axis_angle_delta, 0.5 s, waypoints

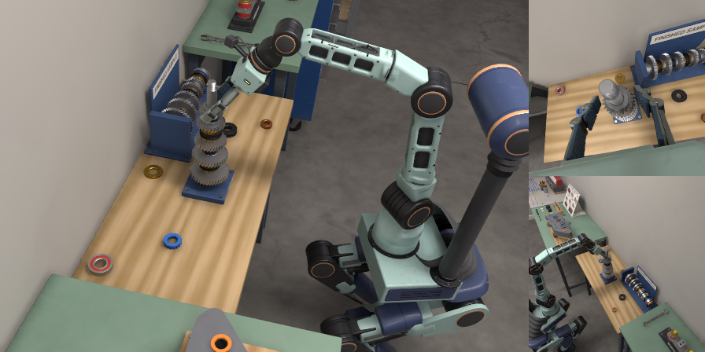R 556 -151 278, 57 -17 -81, -28 -96 0, 75. Base. Camera 639 1014 1136, -15 -72 -68, -99 12 9

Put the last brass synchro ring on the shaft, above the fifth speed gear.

position: 5.6 -0.3 3.3; rotation: 0.03 0.03 -1.00 1.5
base: 0.0 0.0 0.0
